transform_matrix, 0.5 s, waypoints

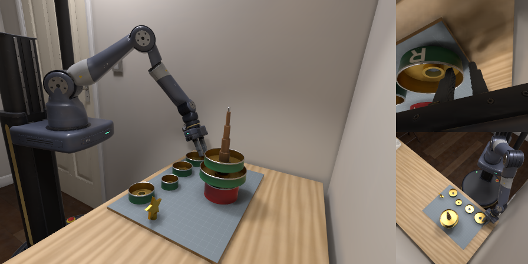R 614 177 818, 46 -20 -87, 41 91 0, 25. Camera 780 -694 1177, -21 94 -28, 97 24 6
matrix: -0.790 0.411 0.455 0.614 0.356 0.912 -0.204 0.177 -0.499 0.001 -0.867 0.818; gripper: 0.025

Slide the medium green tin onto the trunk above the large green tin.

matrix: -0.789 0.410 0.457 0.617 0.359 0.912 -0.199 0.175 -0.498 0.007 -0.867 0.812; gripper: 0.000
